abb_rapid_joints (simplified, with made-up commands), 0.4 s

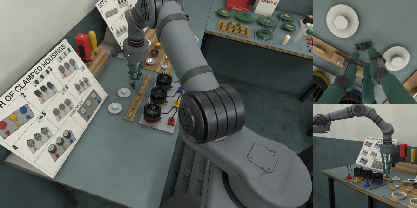R joints 23 29 67 66 -14 54 39, 493 -436 845, 0 0 -100, 97 -26 0, 21. Torso joints 821. Base. Camera 272 210 1521, 10 -62 -78, -96 -28 10
MoveAbsJ [23.2,29.0,67.5,66.0,-14.5,54.1,38.6], v10, fine, tool0;
g_MoveTo 20.5;
Set_torso [820.7];
Set_base [0.0,0.0,0.0];

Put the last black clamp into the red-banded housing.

MoveAbsJ [23.1,28.8,68.2,65.6,-14.5,53.9,39.2], v20, fine, tool0;
Set_base [0.0,0.2,0.0];
